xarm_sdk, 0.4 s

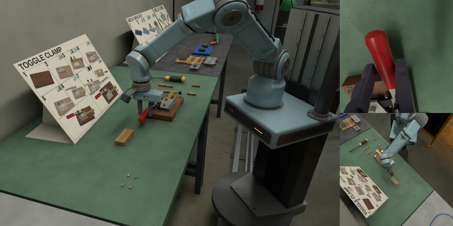R 590 -48 897, 5 6 -100, 78 -63 0, 28. Base. Camera 823 767 1363, -34 -80 -49, -92 39 1
arm.set_servo_cartesian([589.8, -47.8, 896.6, -180.0, -4.6, 50.9])
arm.set_gripper_position(326)
base.move(0.0, 0.0, 0.0)

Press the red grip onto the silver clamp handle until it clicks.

arm.set_servo_cartesian([586.3, -44.6, 943.2, -180.0, -4.6, 50.9])
arm.set_gripper_position(767)
base.move(-0.1, -0.1, 0.0)
